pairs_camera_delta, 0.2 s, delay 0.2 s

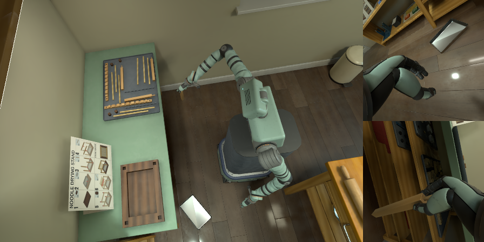R -2 -244 1849, -14 13 98, -84 52 -19, 11, tips 15 29 105, 19 55 108, 3 48 104. L 497 636 1805, 21 28 94, 73 -69 4, 32, tips 13 -17 104, 18 -60 105, 3 -63 105. Base. Camera 2300, -6 -41 -91

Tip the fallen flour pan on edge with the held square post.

R: position x=+42 y=+76 z=+34 rotation rx=-0.6 ry=-4.0 rz=-9.0 grip=-11 thumb thumb_x=+3 thumb_y=+19 thumb_z=-7 index index_x=-2 index_y=-14 index_z=-4 middle middle_x=+0 middle_y=-3 middle_z=-1 | L: position x=+0 y=+0 z=+0 grip=-1 thumb thumb_x=+0 thumb_y=+1 thumb_z=+0 index index_x=+0 index_y=+0 index_z=+0 middle middle_x=+0 middle_y=+0 middle_z=+0 | base forward=+0 left=+0 turn_left=+0.0
